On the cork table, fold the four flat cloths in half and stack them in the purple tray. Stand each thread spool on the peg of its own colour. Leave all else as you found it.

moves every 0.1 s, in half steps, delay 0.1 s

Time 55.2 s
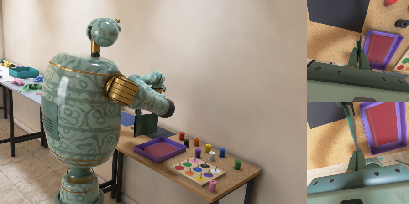C517 R492652676514598514569500428002e521613611 L513652699500600501569501428008e442613709

hold
hold
hold
hold
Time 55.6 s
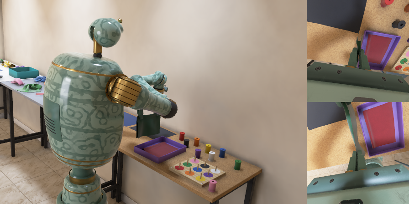C517 R494652675515598514570500428002e525613609 L515652699500600500569500428008e445613708

hold
hold
hold
hold
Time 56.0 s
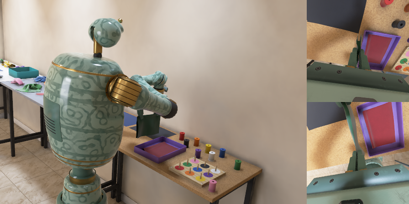C517 R494652675515598514569500428002e525613609 L515652698500600501569501428008e445613708

hold
hold
hold
hold
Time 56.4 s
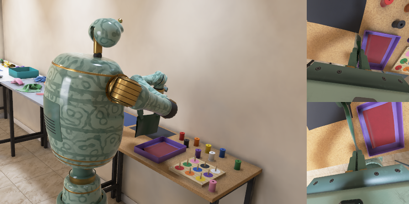C517 R494652675515598514569500428002e525613609 L515652698500600501569501428008e445613708

hold
hold
hold
hold
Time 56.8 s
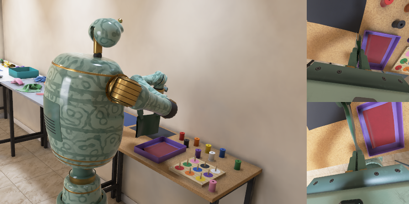C517 R494652675515598514569500428002e525613609 L515652698500600501569501428008e445613708

hold
hold
hold
hold
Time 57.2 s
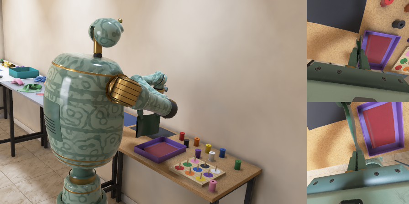C517 R494652675515598514569500428002e525613609 L515652698500600501569501428008e445613708

hold
hold
hold
hold
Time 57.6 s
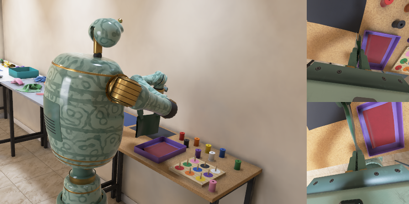C517 R494652675515598514569500428002e525613609 L515652698500600501569501428008e445613708

hold
R502500496 L502498496
R505500493 L505498493499498499500
R509498486499498499500 L508500488497498497500
R515498481496498496500 L514500482496498496500
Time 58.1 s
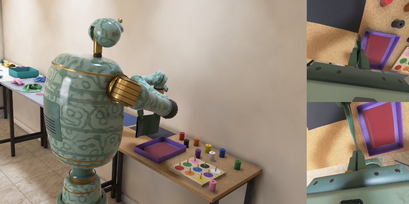C517 R495652674515598514570500428002e525613609 L515652698500600500570500428008e446613708

R521500473493498495500 L518498475496498496500
R524500467493498495500 L523498469493498495500
R529500463495498494500 L527498465495498494500
R533498462493498493500 L530500462493498493500
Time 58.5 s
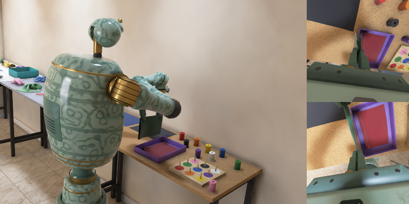C517 R499652669517598511571495429002e530612606 L519652693503600497571495429008e448614705

R532500461492498494500e525494474 L530500462493498493500
R533500462492498494500 L530500462493498493500
R533500462493498493500 L532498463493498493500
R533498462493498493500 L532498463493498493500
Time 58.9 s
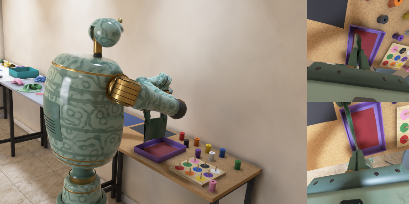C517 R506652661522597507571489431002e535610601 L526652685508599492571489431008e452615701

R535500461493498493500 L533500462493498493500
R537502461493498493500e523494471 L534502464493498493500
R539504462492498494500e520498471 L537504464495498491500
R539508465492500494500e517498471 L537506464495498491500
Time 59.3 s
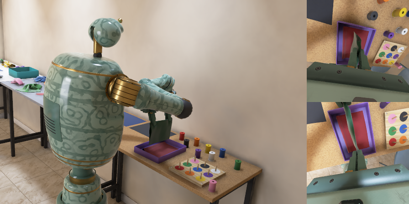C517 R513652653527596503572482433002e541607594 L533652677513598487572482433008e457616696

R538510468493500493500e516498472 L536506468493498493500
R534512469493500493500e514502474 L533510471493500493500
R530514473493500493500 L528514475495500494500
R524516479495500494500 L522518477495500494500
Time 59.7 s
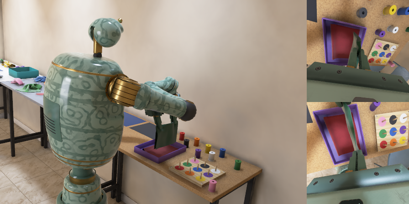C517 R521654646531595498571475434002e544608588 L541654671518597483571475434008e461617690

R516520485496500496500 L516520482
R511520488 L511520488499500496500
R506516492499500499500 L507514493
R503510497 L503510497
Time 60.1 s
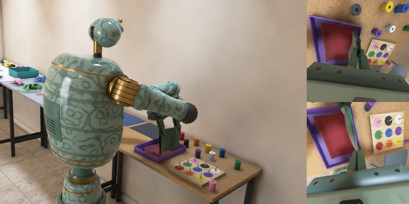C517 R525658642534594495570471435002e545610585 L545659667521596480570471435008e462618686

R500506500 L500506497499500499500
R497506500500500497500 L497506500
R496510501 L496510504
R493516504499498499500 L494516505499500499500
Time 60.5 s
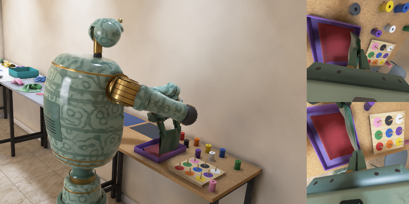C517 R526660642535594495570470435002e545611584 L545661666522595480570470435008e462620686

R491522508 L491522508
R488526511497500497500e481524515 L488526511497500497500
R482528513 L484528515497500497500
R479526516497500497500 L481526517497500497500
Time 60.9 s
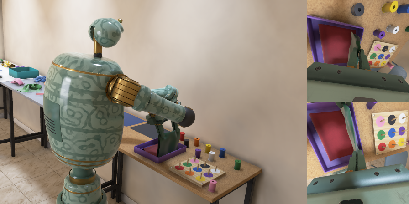C517 R524665643536593494570468436002e542615586 L543665668523595479570469436008e459623687

R478526517497500497500 L476526521497500497500
R476524521499500496500 L475524520497500497500
R476524521499500496500 L475526520497500497500
R475526520497500497500 L476526521497500497500
